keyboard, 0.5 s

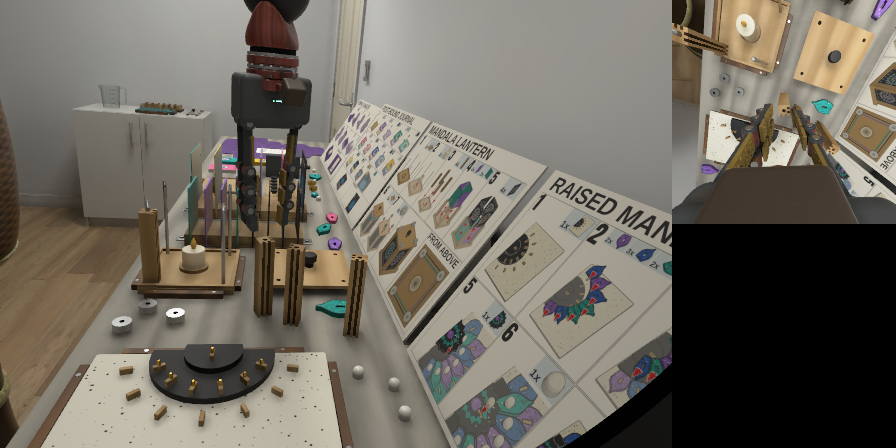R -79 196 570, -1 100 0, 89 0 46, 34. Base. Camera 359, 3 34 94, 100 -9 0

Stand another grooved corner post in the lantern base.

> f41
